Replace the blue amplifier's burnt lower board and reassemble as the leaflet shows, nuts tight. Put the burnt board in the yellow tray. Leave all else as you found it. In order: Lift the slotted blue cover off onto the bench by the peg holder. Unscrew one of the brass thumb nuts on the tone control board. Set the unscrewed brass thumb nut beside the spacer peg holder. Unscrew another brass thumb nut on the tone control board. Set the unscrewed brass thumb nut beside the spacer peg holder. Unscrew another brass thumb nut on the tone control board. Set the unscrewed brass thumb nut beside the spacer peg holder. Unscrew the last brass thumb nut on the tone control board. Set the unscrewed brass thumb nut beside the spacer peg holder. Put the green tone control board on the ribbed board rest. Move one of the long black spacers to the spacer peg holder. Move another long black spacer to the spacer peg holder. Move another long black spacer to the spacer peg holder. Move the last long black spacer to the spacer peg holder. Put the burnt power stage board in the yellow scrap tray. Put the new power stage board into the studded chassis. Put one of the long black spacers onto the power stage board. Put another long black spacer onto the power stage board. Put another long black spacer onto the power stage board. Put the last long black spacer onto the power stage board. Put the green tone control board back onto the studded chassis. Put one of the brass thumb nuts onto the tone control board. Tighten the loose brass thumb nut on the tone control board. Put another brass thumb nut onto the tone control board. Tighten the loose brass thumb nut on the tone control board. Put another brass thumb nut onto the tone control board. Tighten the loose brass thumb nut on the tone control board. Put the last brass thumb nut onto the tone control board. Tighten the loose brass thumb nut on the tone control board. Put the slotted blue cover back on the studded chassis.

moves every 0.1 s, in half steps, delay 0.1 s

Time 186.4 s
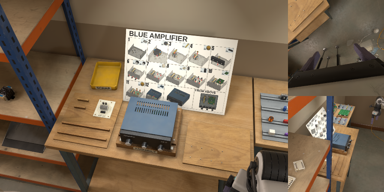C551 R561698318500600500584500445110e540662233

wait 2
R500502500e499496498
Re501492497
Re501488497
Re501486496
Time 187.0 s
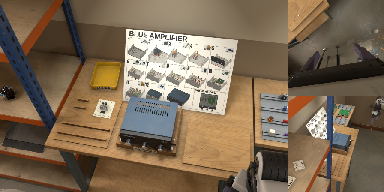C551 R561699318500600500583500445110e540661233

Re503486495
Re503482495
Re502478493
Re501480496
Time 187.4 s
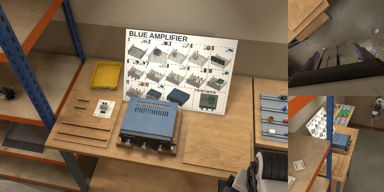C551 R561699318500600500583500445110e540657232

Re501484496
R500500500e501486497
R500498500e501488497
Re499488498
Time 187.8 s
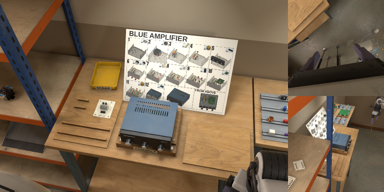C551 R561699318500600500583500445110e540654232

R500498500
R500498500
hold
hold
B501499502
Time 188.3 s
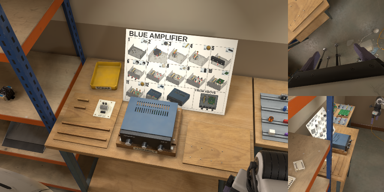C551 R561699318500600500583500445110e540652231

B505497512
B511494528
B517491544
B522488555
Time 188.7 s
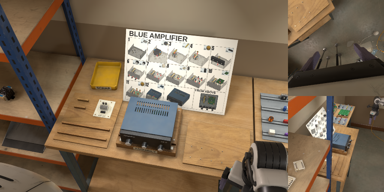C551 R559698327500600500586500450110e542652237

B525486562
B526486565
B525487564
B523488557
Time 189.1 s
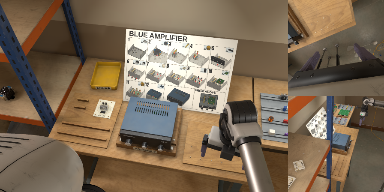C551 R549699355500600500594500467110e549652263

B519490547
B513493533
B506496517
hold
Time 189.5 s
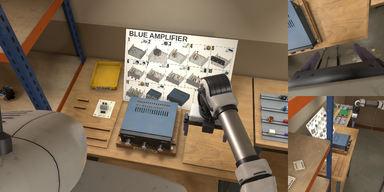C551 R539699374500600499598500479110e551652284

hold
hold
hold
hold
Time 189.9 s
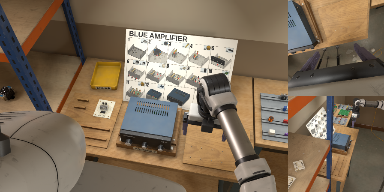C551 R539698373500600499598500479110e551652285

hold
R493498510496512500500
R483498523490526501500
R472496539482542501500
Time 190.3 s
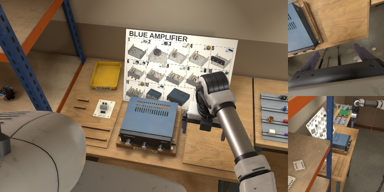C551 R538698375500600497596500473110e551651287

R461496550474556499500e497444598
R455494560470566496500e484426617
R450492565468572492500e475440625
R450492567467574486500e467460632
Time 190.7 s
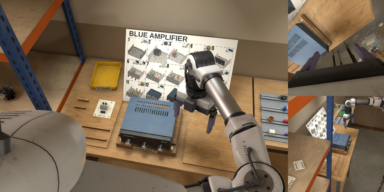C551 R529697386496598479576489436110e550640307

R450494567465572482500
R450502567465570478500
R450510565465568476500
R452518563465564472500
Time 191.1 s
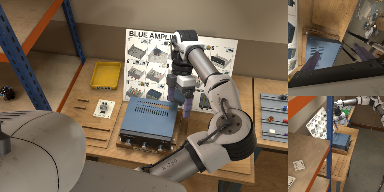C551 R520696399492591459536464414110e542635336

R457522558467556472500
R466522544475542477500
R478516529483526483500
R491508514492512492500
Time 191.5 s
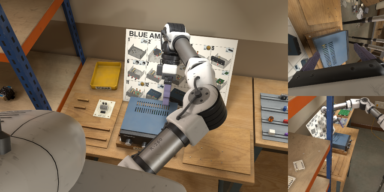C551 R510701412488580441488440421110e530639357

hold
hold
R500500500500500500500
hold
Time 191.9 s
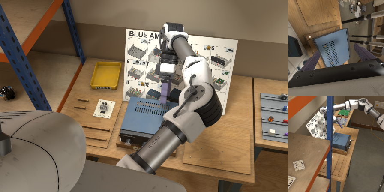C551 R509701413488579440484439423110e528640361

R500502500
R500514500
R502530498
R502538498e498504504
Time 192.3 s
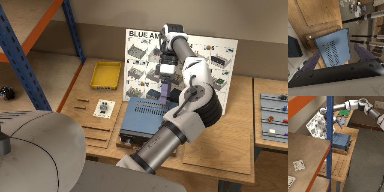C551 R509704413488579440484438423110e528641361

R504538500e494496504
R502536498e496500504
R500534492
R499530486
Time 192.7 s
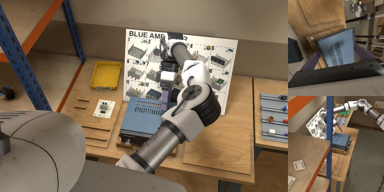C551 R510712413488579440484438423110e527642362

R497522484
R497516486
R499514488
R499512488
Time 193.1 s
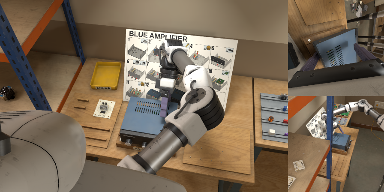C551 R509717410488579440484438423110e529644360

R501512490500498502500
R510508493503484514500
R520504495505468524500
R526502497506460528500
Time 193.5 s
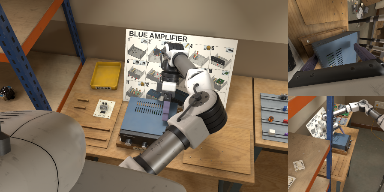C551 R511719408487579440495439421110e531645358

R524502499506462528500
R514502501503476518500
R504500500
hold
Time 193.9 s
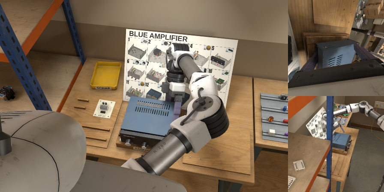C551 R515719408488578439520442421110e533648357

hold
R490486503501512490500
R480470507499526480500
R469464512497532474500
R461468514495532476490
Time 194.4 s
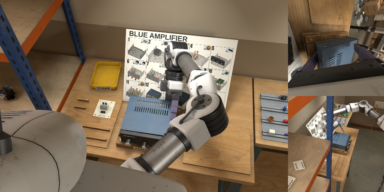C551 R513716408488579439509440420110e532646358

R453474517497526482500
R451476521499516490478e473480523
R451474519498506496500
R459474516500500500488
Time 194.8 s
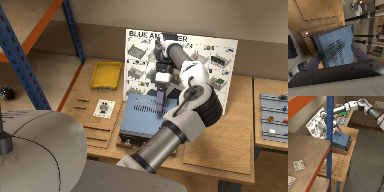C551 R504710412488579440484439423088e527641362

R471470512
R484466505500500502488
R492464500
R496464496500500500488
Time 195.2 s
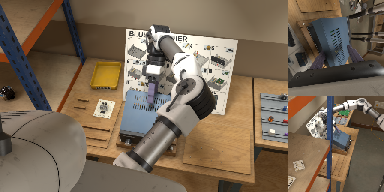C551 R498704415488579440484439423064e523638364

R498462494
R499466490500498500490
R499468486
R499472484500500500492
